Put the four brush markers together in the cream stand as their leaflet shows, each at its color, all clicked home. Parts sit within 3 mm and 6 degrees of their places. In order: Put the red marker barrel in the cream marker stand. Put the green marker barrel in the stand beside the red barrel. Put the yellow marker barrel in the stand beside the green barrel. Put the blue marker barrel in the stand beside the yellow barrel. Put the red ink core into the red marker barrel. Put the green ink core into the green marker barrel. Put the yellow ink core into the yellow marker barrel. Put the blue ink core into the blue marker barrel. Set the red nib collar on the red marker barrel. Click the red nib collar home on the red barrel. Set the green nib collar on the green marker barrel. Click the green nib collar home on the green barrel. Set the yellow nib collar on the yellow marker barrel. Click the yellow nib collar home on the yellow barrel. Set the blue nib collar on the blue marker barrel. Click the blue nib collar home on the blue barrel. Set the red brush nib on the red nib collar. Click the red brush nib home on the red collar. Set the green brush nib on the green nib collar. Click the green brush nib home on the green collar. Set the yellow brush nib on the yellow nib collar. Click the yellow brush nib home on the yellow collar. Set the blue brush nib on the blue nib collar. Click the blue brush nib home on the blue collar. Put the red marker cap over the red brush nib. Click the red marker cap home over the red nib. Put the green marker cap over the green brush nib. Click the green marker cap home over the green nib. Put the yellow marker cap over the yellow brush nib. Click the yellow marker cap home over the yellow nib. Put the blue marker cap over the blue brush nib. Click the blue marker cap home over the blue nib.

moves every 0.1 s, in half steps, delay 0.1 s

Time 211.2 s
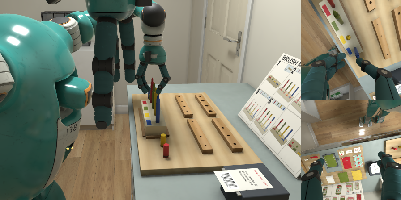C522 R490531335500600500503500600126t500425646i512574647m488574647e438508293 L504578470501600500591499459027t500523646i512480647m488479647e483517542

L507488492
L515492486t500498500
L520498483t500496499
L519500486e515498484
L513500490e509494488
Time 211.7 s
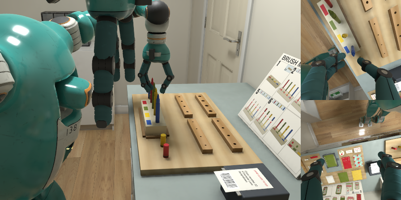C522 R490531335500600500503500600126t500425646i512574647m488574647e438508293 L507577467500600500591500459027t500523646i512480647m488479647e486516538

L505500496
hold
hold
L500512500t500495500i500504500m500505500
L502522499t500494500i500505500m500506500
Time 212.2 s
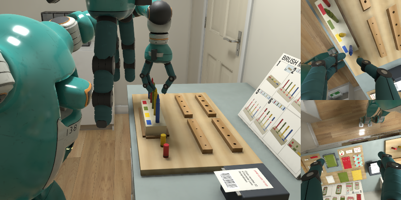C522 R489531335500600500503500600126t500425646i512574647m488574647e438508293 L508577466500600500591500459025t500522646i512480647m488479647e486516538

L502524499t500494500i500505500
L502518499t500494500i500505500m500506500
L500512500t500494500i500505500m500506500
L500506500t500494500i500505500m500506500
Lt500494500i500505500m500506500
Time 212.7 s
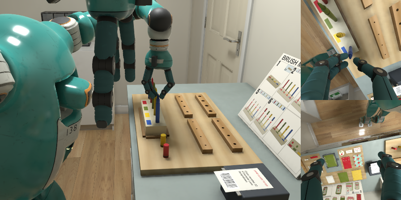C522 R490531335500600500503500600126t500425646i512574647m488574647e438508293 L508582466500600500591500459007t500512646i512487647m488488647e487518537

Lt500494500i500505500m500506500
Lt500495500i500505500m500506500
Li500505500
Lt500497499i500502499m500502499
Lt500496497i500504498m500502498
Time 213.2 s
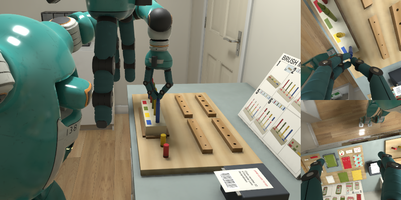C522 R489531335500600500503500600126t500425646i512574647m488574647e438508293 L508582466500600500591500459000t500507646i512491648m488495647e487518537

L500496500
L500490500t500494498i500506498m500503499
L500490500
L500492500
hold
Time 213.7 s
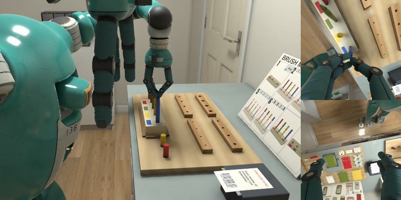C522 R490531335500600500503500600126t500425646i512574647m488574647e438508293 L508580466500600500591500459000t500506646i512491647m488496646e487518537

hold
hold
L500506500t500498499i500503499m500501500
L500512500t500501500i500501500m500501500
L500512500t500502500i500498500m500498500
L500508500t500503500i500497500m500497500
